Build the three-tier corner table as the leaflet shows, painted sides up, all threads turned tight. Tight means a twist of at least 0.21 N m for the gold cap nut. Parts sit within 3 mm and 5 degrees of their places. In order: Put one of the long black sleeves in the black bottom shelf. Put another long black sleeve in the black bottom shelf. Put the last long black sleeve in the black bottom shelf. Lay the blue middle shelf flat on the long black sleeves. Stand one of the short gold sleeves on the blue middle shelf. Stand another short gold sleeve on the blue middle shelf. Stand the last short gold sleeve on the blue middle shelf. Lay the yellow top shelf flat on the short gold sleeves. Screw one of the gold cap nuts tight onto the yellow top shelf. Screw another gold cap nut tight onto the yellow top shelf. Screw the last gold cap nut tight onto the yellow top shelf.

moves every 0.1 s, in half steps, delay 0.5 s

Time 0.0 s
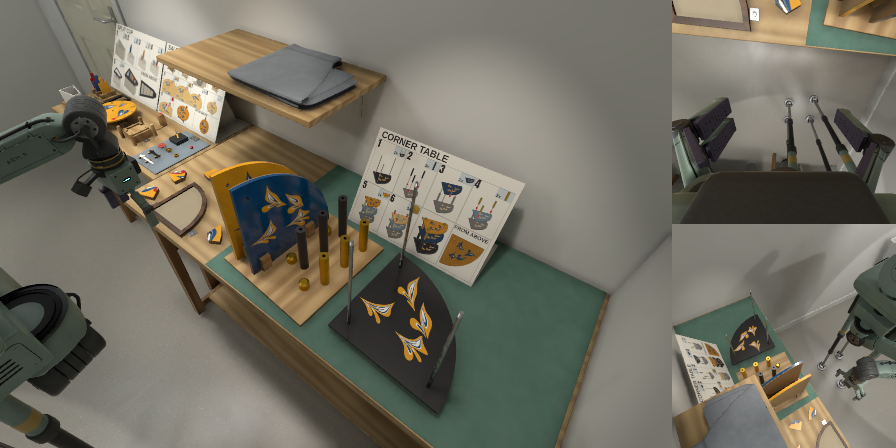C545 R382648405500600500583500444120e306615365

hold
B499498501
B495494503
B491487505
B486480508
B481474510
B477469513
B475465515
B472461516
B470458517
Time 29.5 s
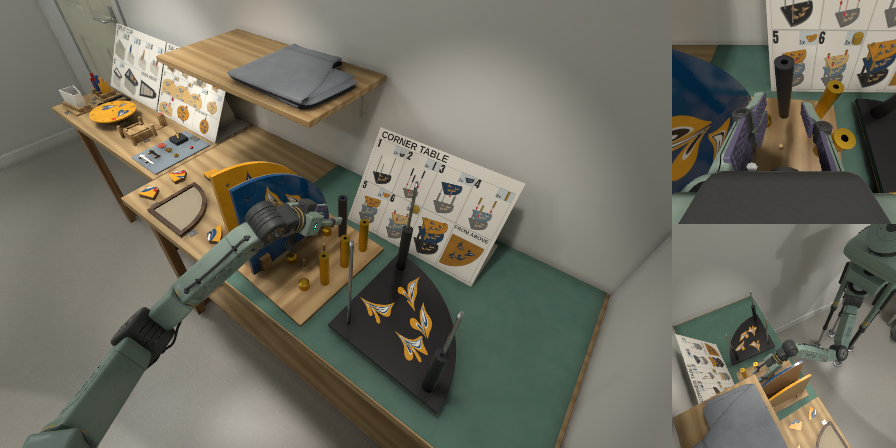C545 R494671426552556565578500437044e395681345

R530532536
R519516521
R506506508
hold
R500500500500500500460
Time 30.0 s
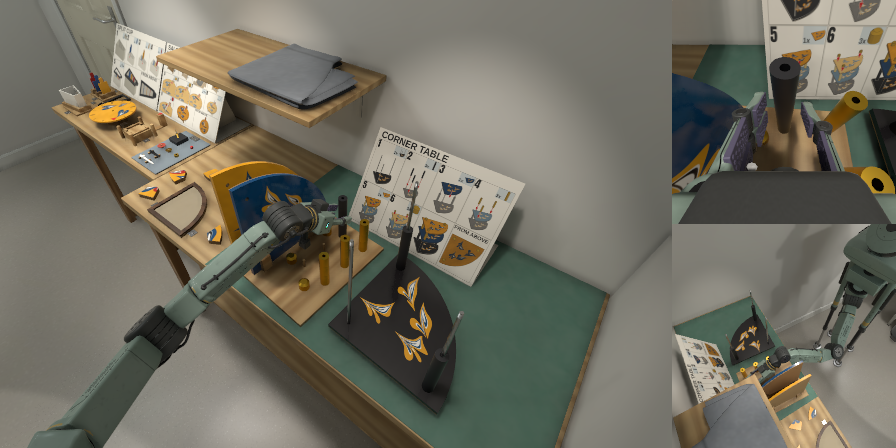C545 R503681437552556565578500437044e405679345

R500500500500500500460
R500500500500500500460
hold
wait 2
R500500500500500500460
hold
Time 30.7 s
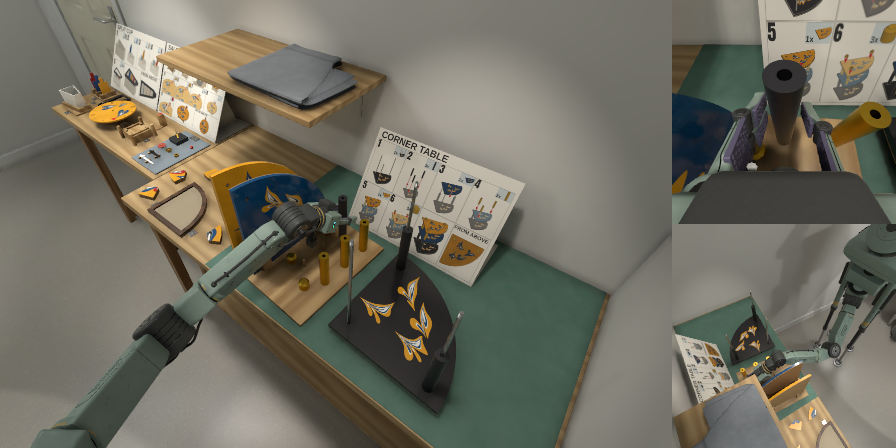C545 R505683440552556565578500437044e407678346

hold
hold
hold
hold
R500474500
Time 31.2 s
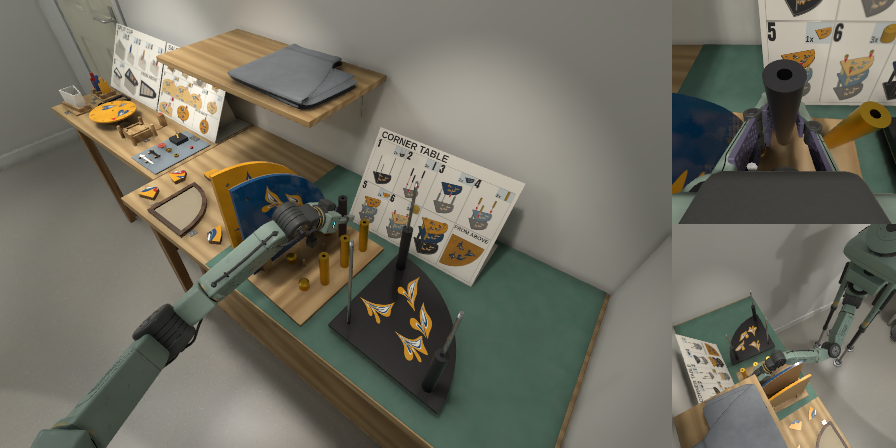C545 R505683440552556565578500437024e407678346

R501446498
R501418496e503454515
R501410490e501450517
R501398474e500450516
R501390456e497452513
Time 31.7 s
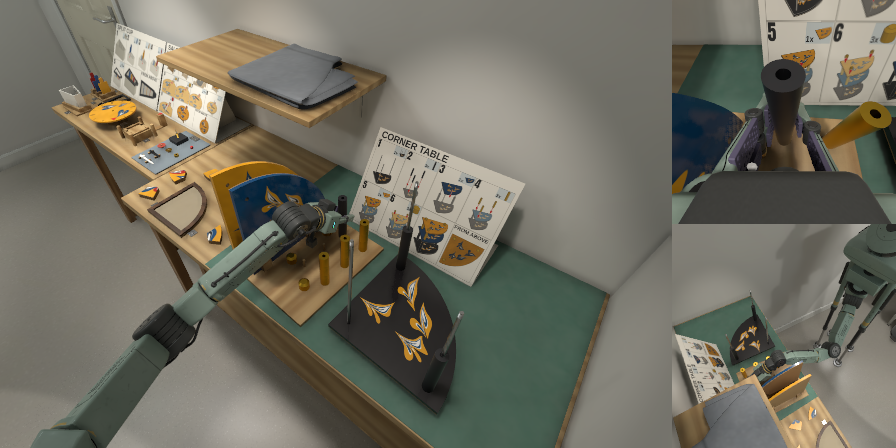C545 R505682440552556565578500437024e407678346

R503382442499500502500
R501384435499502502500
R505388430499504502500
R504390427499506502500
R507390421500508503500e503440505
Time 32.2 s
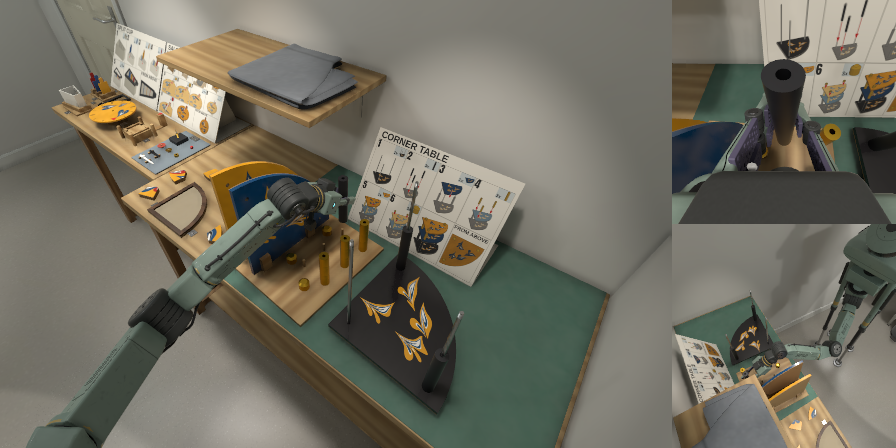C545 R505658435552555565578500437024e408666349

R505394420502510501500e505442504
R506398416503512503500e506440502
R507400411504514501500e506442500
R508404407504516501500
R508410404504518501500
